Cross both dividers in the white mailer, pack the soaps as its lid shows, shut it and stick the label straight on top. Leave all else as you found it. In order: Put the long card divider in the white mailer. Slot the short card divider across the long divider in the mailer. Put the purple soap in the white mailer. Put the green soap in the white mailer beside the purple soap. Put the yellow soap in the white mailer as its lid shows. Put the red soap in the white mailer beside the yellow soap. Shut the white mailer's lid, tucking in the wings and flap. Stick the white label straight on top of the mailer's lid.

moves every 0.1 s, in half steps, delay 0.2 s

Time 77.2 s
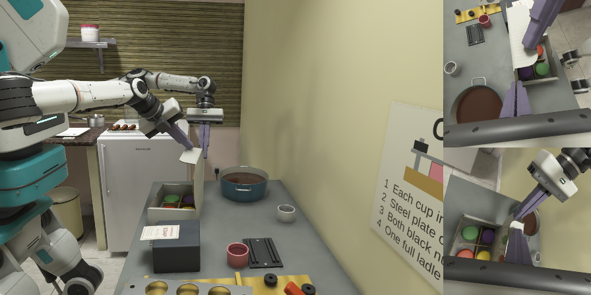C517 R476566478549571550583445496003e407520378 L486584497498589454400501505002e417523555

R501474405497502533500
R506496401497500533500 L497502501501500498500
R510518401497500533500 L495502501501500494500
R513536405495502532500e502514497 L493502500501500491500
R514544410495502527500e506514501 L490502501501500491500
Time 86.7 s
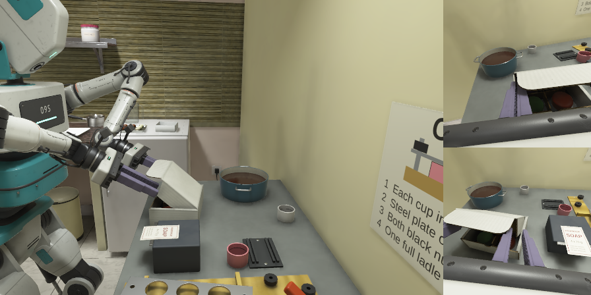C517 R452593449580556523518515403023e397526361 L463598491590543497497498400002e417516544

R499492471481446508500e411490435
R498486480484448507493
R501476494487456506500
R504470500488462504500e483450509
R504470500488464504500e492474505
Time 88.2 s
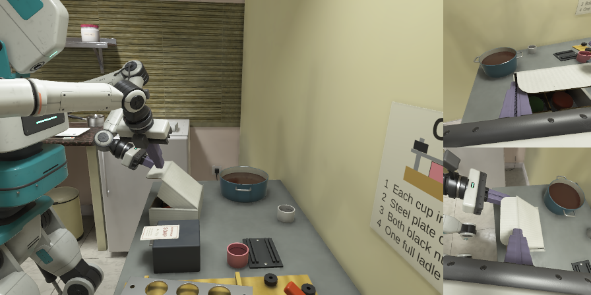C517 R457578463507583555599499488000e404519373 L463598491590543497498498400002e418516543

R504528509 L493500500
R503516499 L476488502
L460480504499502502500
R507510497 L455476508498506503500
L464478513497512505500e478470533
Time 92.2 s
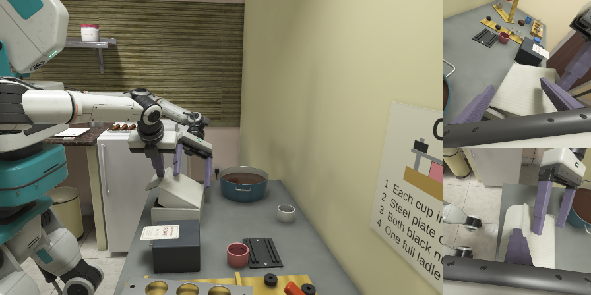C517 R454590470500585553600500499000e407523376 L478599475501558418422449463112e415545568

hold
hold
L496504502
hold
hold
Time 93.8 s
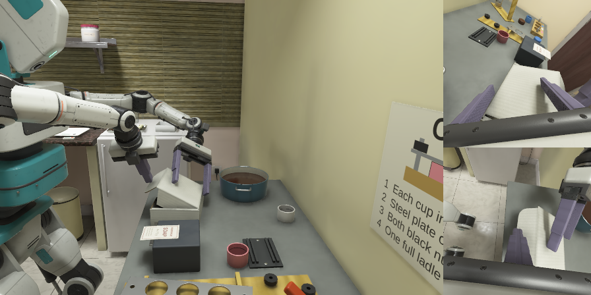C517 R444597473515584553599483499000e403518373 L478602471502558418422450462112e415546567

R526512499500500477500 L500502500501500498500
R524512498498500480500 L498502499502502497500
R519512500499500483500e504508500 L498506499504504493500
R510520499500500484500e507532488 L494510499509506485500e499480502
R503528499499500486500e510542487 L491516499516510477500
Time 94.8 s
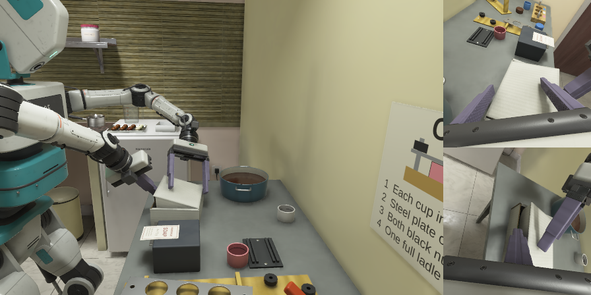C517 R449608473542574553587451500000e405525371 L476604471508570429411473464112e416537566

L497512498518504490500
L498506499513504494500
hold
L500504500
hold
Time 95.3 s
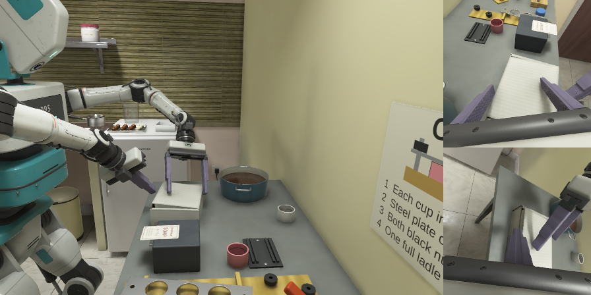C517 R446605473543573553587450499000e404525370 L475606471510576436408482465112e416533564

R498498499 L500504500504500498500
R495486492 L498508499513504494500
R491470483499500497534 L497512498523506493500
R499456467497500493500e468458476 L496512500530506492500
R513450454493502489500e463456476 L497512501530504492500
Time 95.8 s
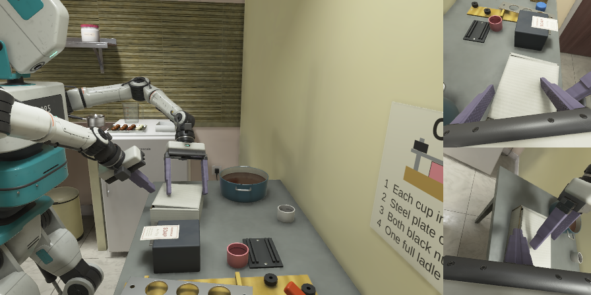C517 R445602471543573552586449499000e401522368 L475608471511581442407488466111e417529560

R537464445487504483500e469474477 L500508500519502495500
R560482443484504476500e482494483 L501504503
R572490443483504474500e489504487 L504490512497500501500
R573488441483506474500e493510489 L510470522493500500500
R569488443481506473500e496522484 L515454533491500499500
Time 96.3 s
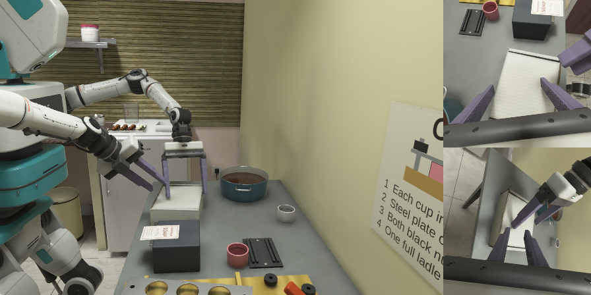C517 R457593456558569543576435504034e395517362 L475608472512588454406495466112e418523555

R570488442482504471500e497534482 L522452546491502499500
R570490442482504471500 L533468566495506497500
R568488445483506474500 L540484585499508497460
R553490457487504478500 L543490596500510496460
R538494467490502485500 L545492597500510496460
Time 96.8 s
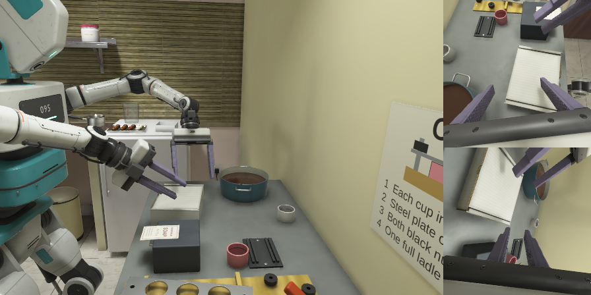C517 R476590440576558529557419513034e393523358 L482598488512585449405495470112e414526565

R520498482495502492500 L546490595500510496500
L543492591503508495500
R500498500 L533494573503506495460
L523496551502506497460
R500500500 L512500526501504498460
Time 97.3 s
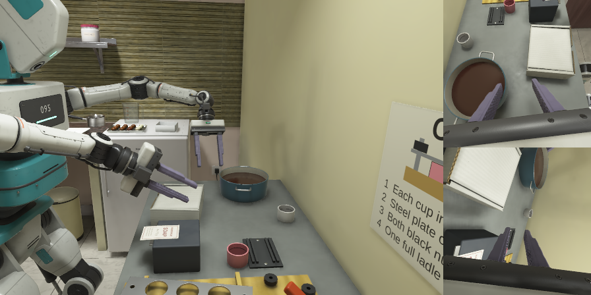C517 R482589436581553526551415516034e393525357 L493596513511585448402499478051e414532568

L505500508500500500469
hold
hold
B499500499
B491500489
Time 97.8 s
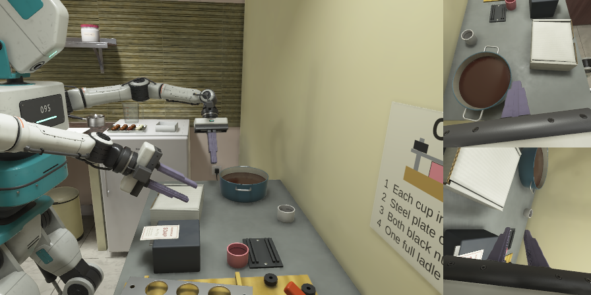C517 R482589436581553526551415516034e393525357 L495596516511585448402500480000e415533567

B476501472
R495496497 L496496495 B461502455
R493494496 B453502446
B454502447
B462501456
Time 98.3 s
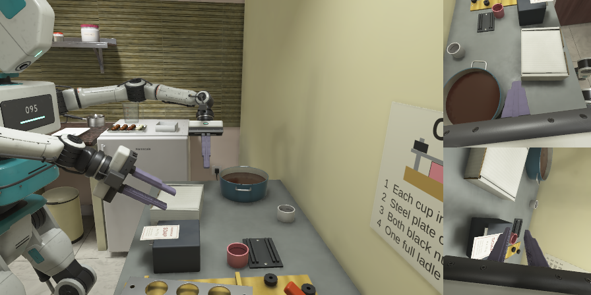C517 R461589419583553516552415510034e363525352 L484595496504585447400500492000e411533558

B477501473
R503504502 L503502502
R507504504 L507504504
hold
hold
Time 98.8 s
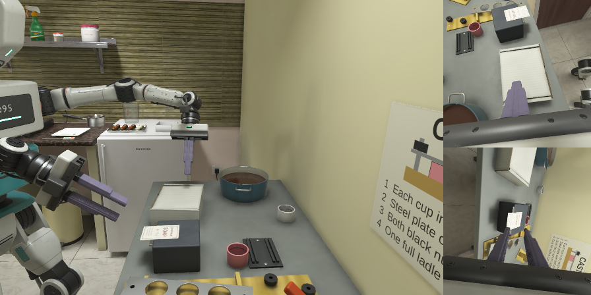C517 R445589409584553508553415505034e342526351 L475596484500585447400500501000e407533551

hold
hold
L500502500
hold
hold
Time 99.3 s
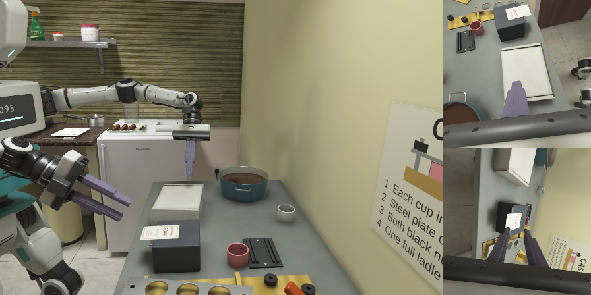C517 R445589409584553508553415505034e342525351 L475596484499585447400500501000e407533551

hold
R508518502500500500492e509520501
R519536504e518540501
R526548504
R527550505
R526544506
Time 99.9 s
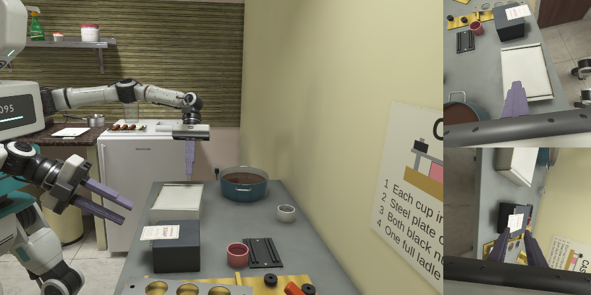C517 R448594410584553508553415505026e346532352 L475595484500585447400500501000e407533551

R526534504
R527524502
R527516502
R515504502
R504492500500502500493
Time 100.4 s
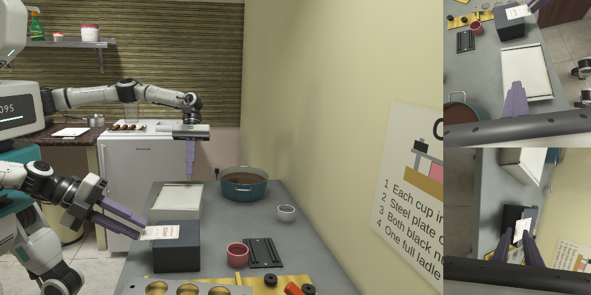C517 R455604411584553508553415505026e352538355 L475596484500585447400500501000e407533551

R500488500
R500488500
R500494500500500500493
hold
R500500500500500500495
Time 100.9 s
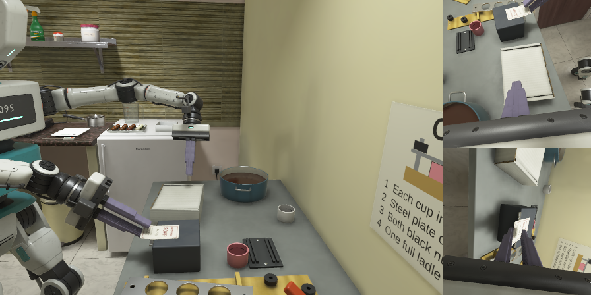C517 R457602411584553508553415505012e352537356 L475596484500585447400500501000e407533551

hold
R500500500500500500497
hold
R498498499
R498486499
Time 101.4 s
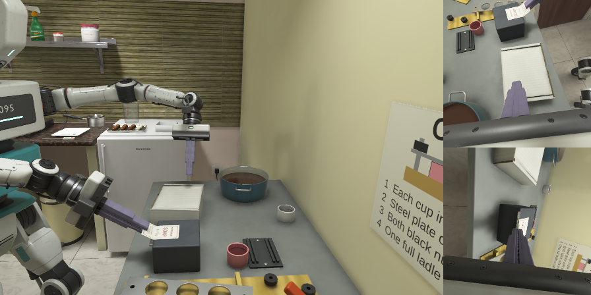C517 R457602411584553508553415505000e352537356 L475596484500585447400500501000e407533551

R496472500500500500500e496478500
R491456499e487464495
R488446500e486462496
R488442509e490462501
R489446526e501466510
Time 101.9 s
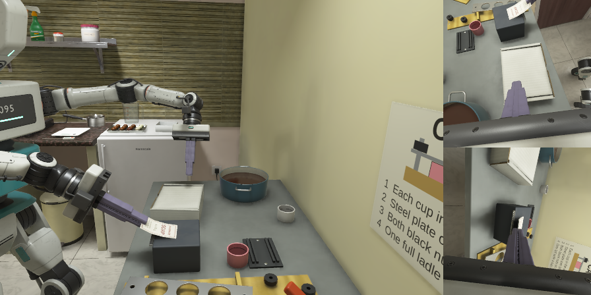C517 R455594411584553508553415505000e350530355 L475596484500585447400500501000e407533551

R501470557500502500500e529480529
R513496583500504500500e559496554
R518510595500506500500e569506567
R520510596500506500500e567508575
R518510595500504500500e560508578
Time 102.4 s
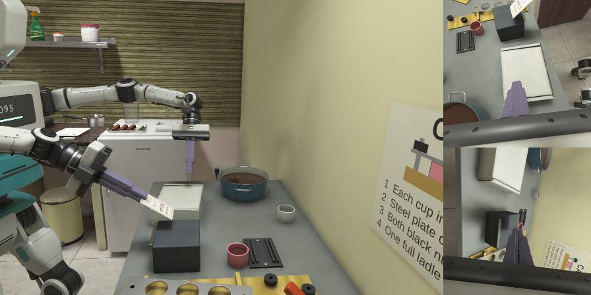C517 R456587425584553506553415504000e360526365 L475596484500585447400500501000e407533551

R518508595501504498500e554508581
R518508595501504498500
R517508596500504500500
R516510594500504500500
R515508588500504500500
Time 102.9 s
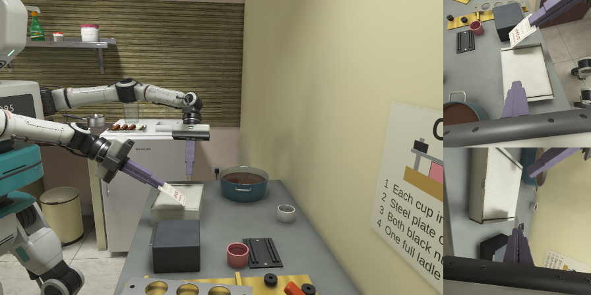C517 R461589451585553502553415501000e374529389 L475596484500585447400500501000e407533551

R512506570500504500500
R508502549
R504502524
hold
R500500500
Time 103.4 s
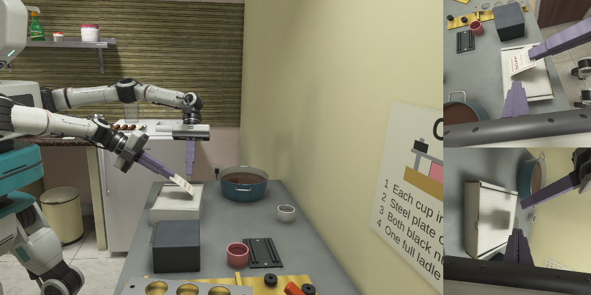C517 R464591471584554499554416499000e379533405 L475596484500585447400500501000e407533551

hold
R500502500
R500518500
R497534501 L500500496
R492536502 L502506480
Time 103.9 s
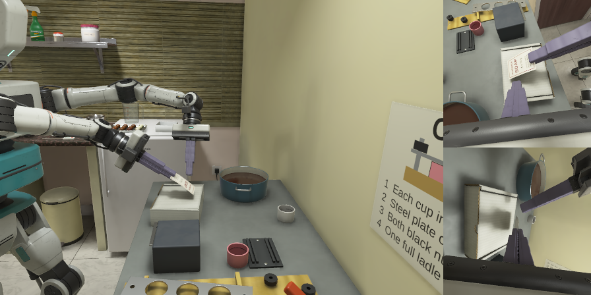C517 R464593471585553499553415499000e379534405 L475596484500585447400500501000e407533551

R486534501499498497500 L503510460
R484532500e500508500 L504520442
R487530499500500500500e501508503 L506528436
R490526501 L503530448
R493524500 L502530466
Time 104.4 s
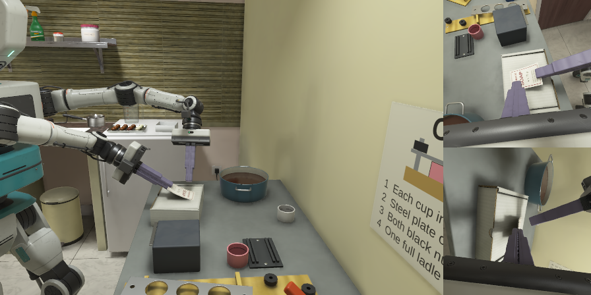C517 R461602471585553500553415500000e380538406 L476600473499585447400500501000e409536542

R496514500 L502532485
L500532496
L500518500
L499506502
L490500501
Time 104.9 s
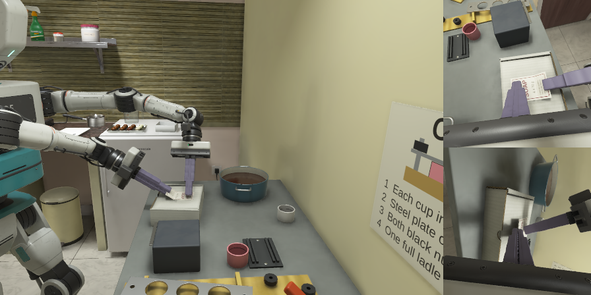C517 R460605471585553500553415500000e380540406 L476607468500585447400500501000e410540538

L478496501
R500500500 L474500501
L478506501
L490508501
L500506500
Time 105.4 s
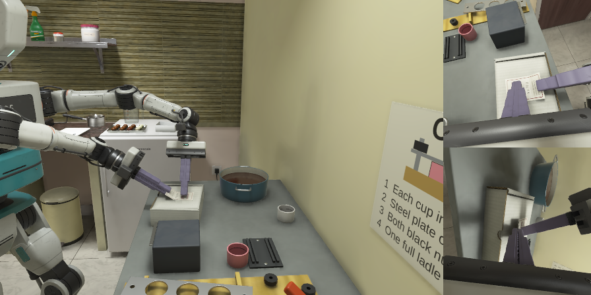C517 R460605471585553500553415500000e380540406 L472607468500585447400500500000e409538544

L510506499
R500498500500500500513 L521506501
R500496500 L525506501
R499492502 L525506501
R496490500
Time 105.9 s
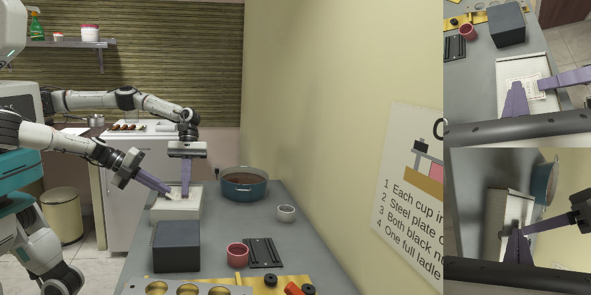C517 R460605471585553500553415500000e380540406 L474607468499585447400499501000e409540540

R491494499
R483490501 L504506500
R479486499
R477484500
R479486499
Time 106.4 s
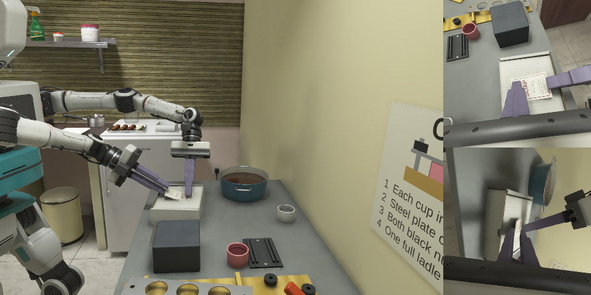C517 R456602471585553500553415500013e380538405 L476607468499585447400499501000e410540537

R488494500
hold
R500502500
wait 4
R502502501
hold
hold
hold
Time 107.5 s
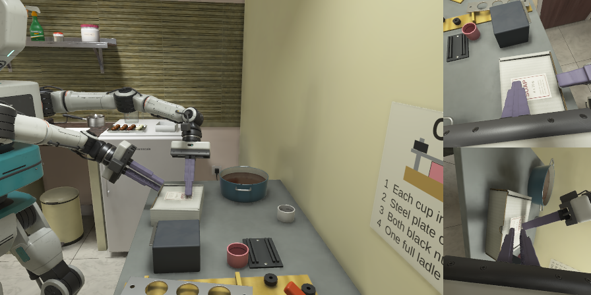C517 R453600471585553500553415500013e379536404 L476607468499585447400500501000e410540537

R519502500500500507487
R538502499500502516500
R551506500500500519500
R556512501501500517500
R549520499501500510500
R536522498
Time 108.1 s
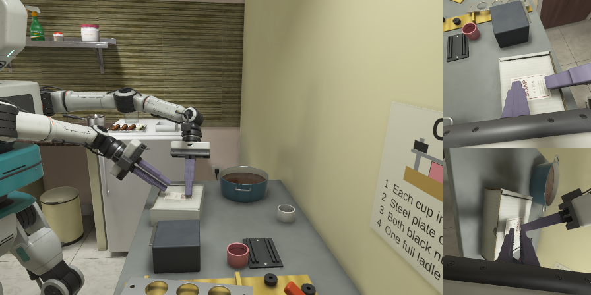C517 R462601471578562499562422500010e380537407 L476607468499585447400500501000e410540537

R519524500
R506522501
R496514500
R489506498
R479506499
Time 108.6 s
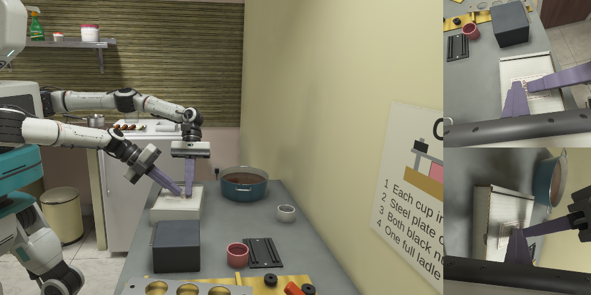C517 R468606471577564499564423499000e380540410 L476607468499585447400500501000e410540537

R471504499
R465506500
R467504501
R478494501
R493480500 L503502499
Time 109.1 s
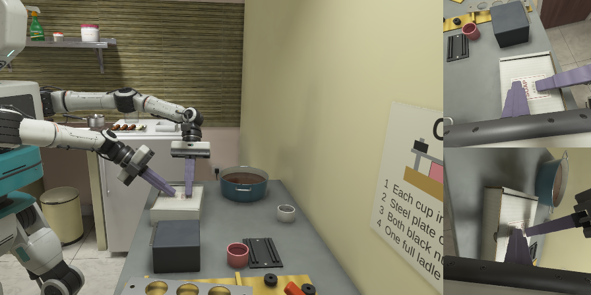C517 R462607471577563499563423499000e380539407 L476607468499585447400500501000e410540537

R501468498 L503486499
R500462496 L502464504
R501446479e493462480 L500438516
R500434461500500500540e488452462 L499424532500500500540
R500434449500500500540 L499424548500500500540
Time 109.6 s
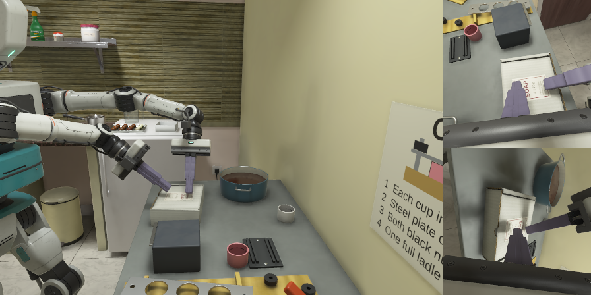C517 R460599470577564499564423499000e379533404 L476602469499585447400500501000e409536539

R500440446500500500540 L500434558500500500540
R499454455500500500540 L500450551500500500538
R501470468 L500466535
R501484482 L501482517
R500496496
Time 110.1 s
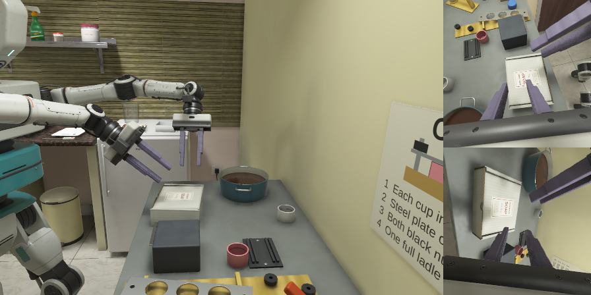C517 R459584457577564500564423499049e374524391 L476584482500585447400500500050e407528548

hold
hold
hold
hold
hold
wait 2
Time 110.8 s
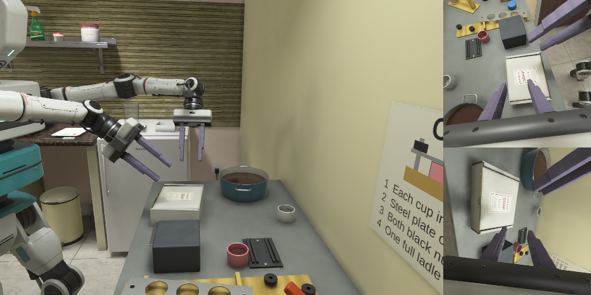C517 R460582456577564499564423499050e374524391 L476582483500585447400500500050e407528548

hold
hold
L499500502
hold
hold
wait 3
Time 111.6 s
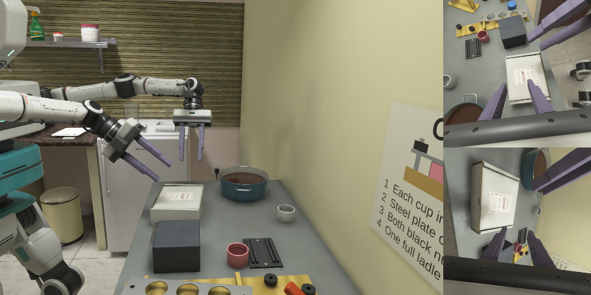C517 R460582456577564499564423499050e374524391 L476582483500585447400500500050e407528548

done
